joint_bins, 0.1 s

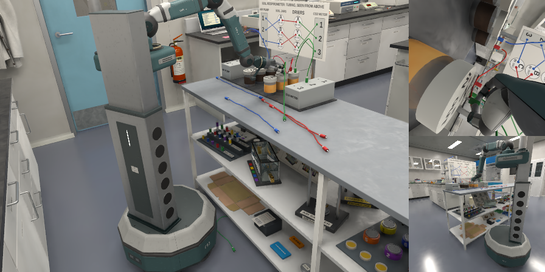R joints 36 70 89 -53 -77, 623 -439 924, 25 -90 -35, 96 27 0, 1, tips 18 35 106, 19 57 107, 7 45 62. Torso joints 762. Base. Camera -1040 -1136 1437, 71 55 -44, 58 -81 -8

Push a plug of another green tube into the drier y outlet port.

128 129 128 127 129 1 128 128 128 128 128 128 128 128 128 128 128 128 128
